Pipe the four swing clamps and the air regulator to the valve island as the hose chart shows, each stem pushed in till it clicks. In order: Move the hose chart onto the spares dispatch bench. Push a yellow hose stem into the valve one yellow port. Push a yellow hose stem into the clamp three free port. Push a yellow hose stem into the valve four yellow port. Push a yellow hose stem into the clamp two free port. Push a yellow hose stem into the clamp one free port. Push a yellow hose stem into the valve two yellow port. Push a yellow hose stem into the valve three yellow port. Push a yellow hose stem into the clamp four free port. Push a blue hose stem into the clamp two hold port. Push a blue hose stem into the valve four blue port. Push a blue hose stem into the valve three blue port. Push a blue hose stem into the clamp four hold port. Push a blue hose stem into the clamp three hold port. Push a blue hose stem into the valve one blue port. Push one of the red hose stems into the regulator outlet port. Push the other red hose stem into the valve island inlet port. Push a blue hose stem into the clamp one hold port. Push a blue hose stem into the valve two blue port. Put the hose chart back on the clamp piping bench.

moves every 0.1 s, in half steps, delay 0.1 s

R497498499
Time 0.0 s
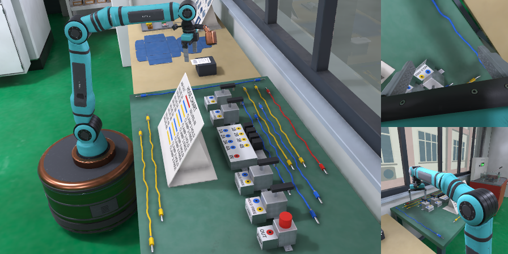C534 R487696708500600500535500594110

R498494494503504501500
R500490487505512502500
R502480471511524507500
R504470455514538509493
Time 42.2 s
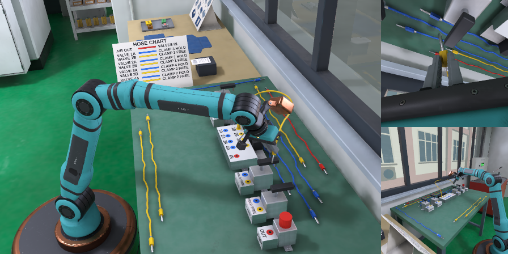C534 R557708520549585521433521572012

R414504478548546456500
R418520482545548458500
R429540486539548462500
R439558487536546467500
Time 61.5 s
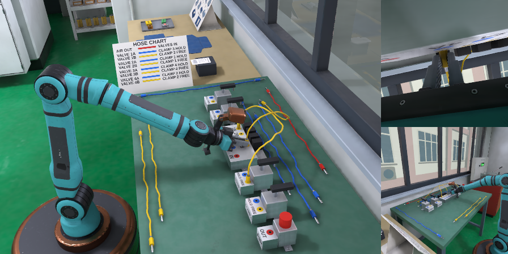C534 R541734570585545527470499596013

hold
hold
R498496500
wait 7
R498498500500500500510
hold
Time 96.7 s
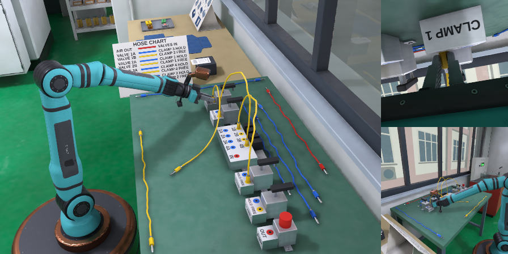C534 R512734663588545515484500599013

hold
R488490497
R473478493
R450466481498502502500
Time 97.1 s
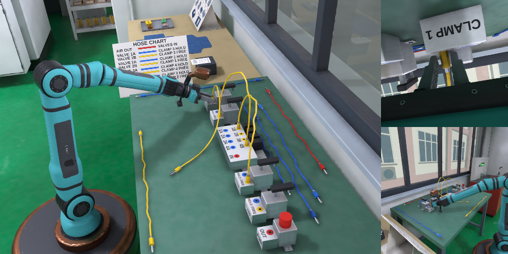C534 R512734663588545514484500599023

R430458470495502507500
R416456449491504511500
R412456432486504518500
R415462412481506524500
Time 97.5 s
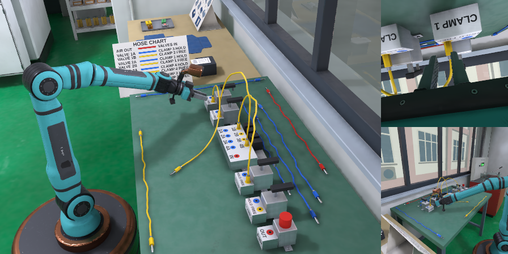C534 R502728658587547512485502599023

R423470397476506531500
R433478385474506537500
R440482378473504544503
R449484373473502547500
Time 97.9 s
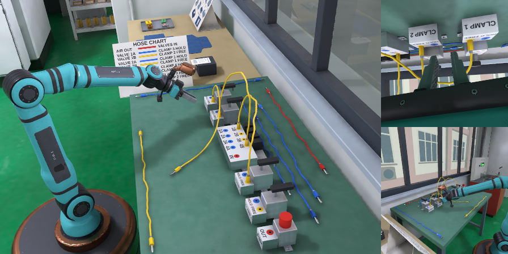C534 R489723642579562503487512598023

R454484368475500551504
R461486367478496554500
R466486363479492557500
R470486362480488558500
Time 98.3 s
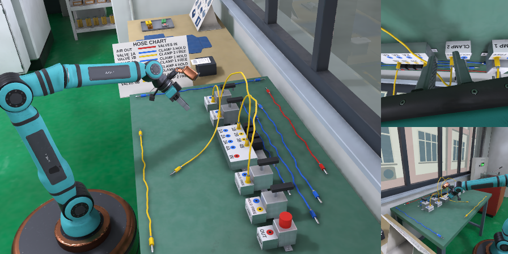C534 R481721621558581492482522596028

R472486358481484559504
R476486358483482558500
R476488356484478558500
R479494356485476560500
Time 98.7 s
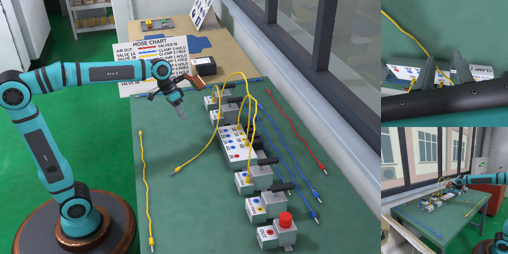C534 R476719598529595487465523591032

R480500357483472560503
R481510357482470560500
R480522359481468559500
R483536368482470554500
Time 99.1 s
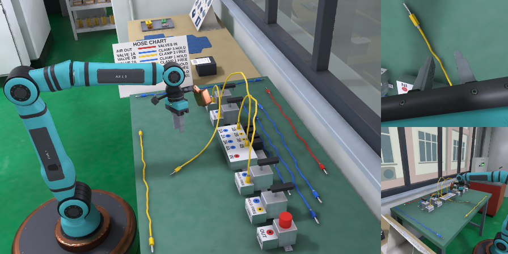C534 R473719574499598481444515582035

R486552380483472549500
R489562405485476539500
R492566428488482529500
R494556456492488516500
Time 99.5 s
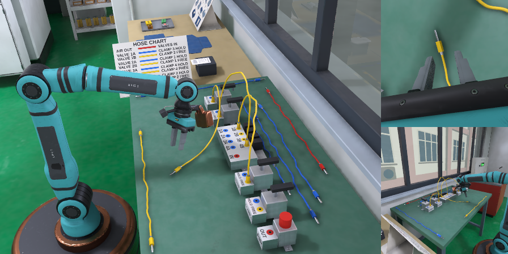C534 R470728553474592470427502569035

R496542476
R498522489497498502500
R498510497
hold
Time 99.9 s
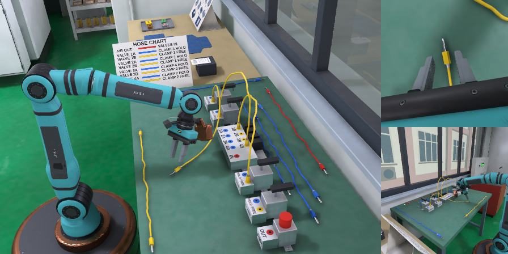C534 R470735549470589466425500566035

hold
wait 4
R500500500
hold
hold
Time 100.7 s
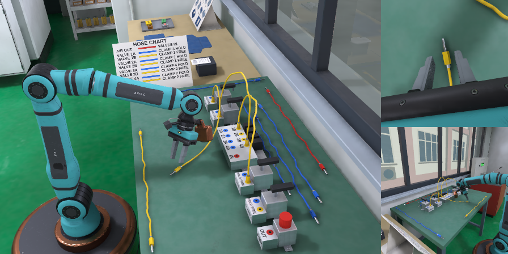C534 R470736549470589466425500566035

hold
R497504499500500500490
R497510499
R497524499500502500500
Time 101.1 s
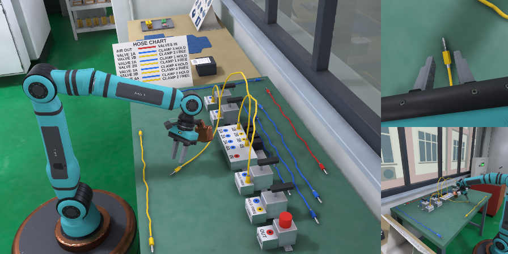C534 R470736549470589466425500566025

R498534501
R498542501
R498544501502502499500
R497536499
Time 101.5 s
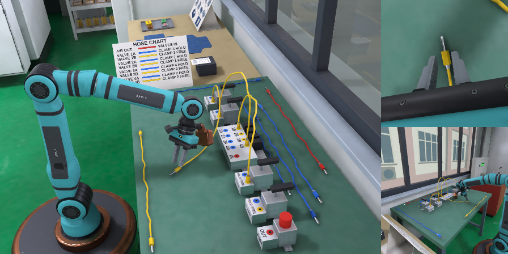C534 R470741549470589466425500567025

R497526499
R497512499500500500500
hold
R498500501
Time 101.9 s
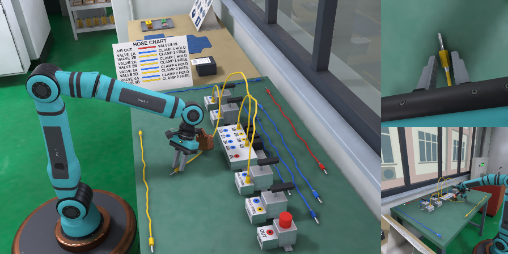C534 R470747549470589467426500567025

R498498501500500500475
hold
R497498499
hold
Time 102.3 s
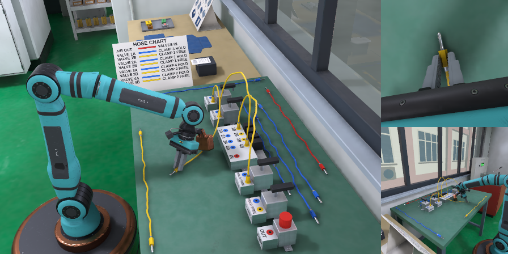C534 R470747549469589466426500567013

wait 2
R500484500
R501468502502500499500
R508436509504500495500
R517410518509500489500
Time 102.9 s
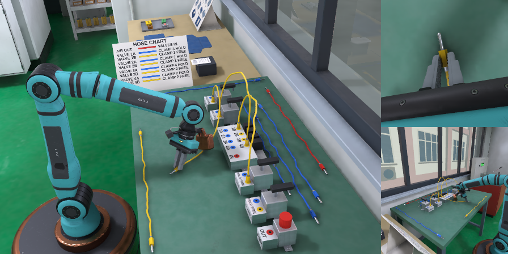C534 R470745549469589467426500567013

R535384534516500482500
R550374548525500476500
R568376565531502468500
R578382574536502464500
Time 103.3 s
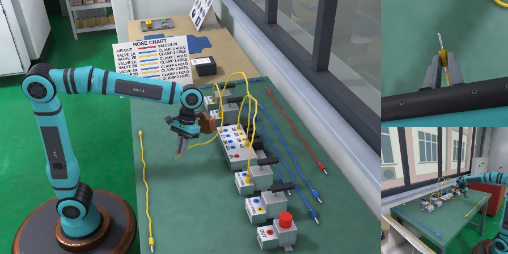C534 R476728554478594474426501567013

R587392582540502460500
R595398586542502456500
R599404589543504455500
R602408591545504454500
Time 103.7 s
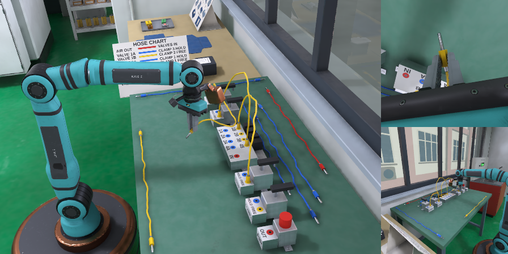C534 R490710567499600495427502568013

R605414593546506455500
R606422592547506453500
R603436585549508450500
R596454575553512447500
